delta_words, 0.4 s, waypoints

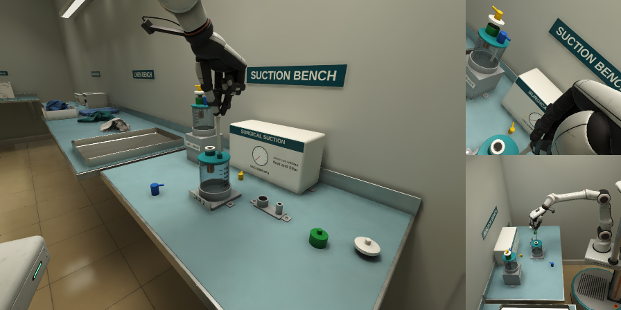R -43 90 619, 4 100 8, 51 -9 85, 0, tips 21 61 176, 33 74 178, 9 75 177, -14 57 93, -30 55 84. Base. Camera 393, 0 35 94, 100 -1 0

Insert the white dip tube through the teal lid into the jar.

R right 1 down 31 near 2t502524491i497488496m499489495r500500493l501501493 B500500500
